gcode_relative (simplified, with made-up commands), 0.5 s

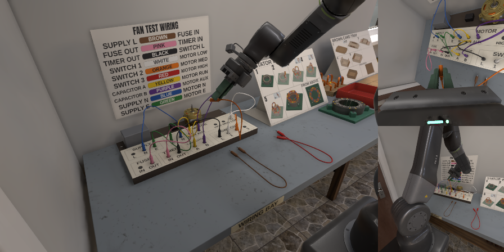R 570 58 1066, 24 64 -73, 31 -76 -56, 10. Base. Camera 30 431 1335, 78 -38 -49, -48 -88 -9

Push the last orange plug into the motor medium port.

G91 G1 X38.5 Y-60.4 Z1.5 A6.5 B33.7 C-46.3 S0.0
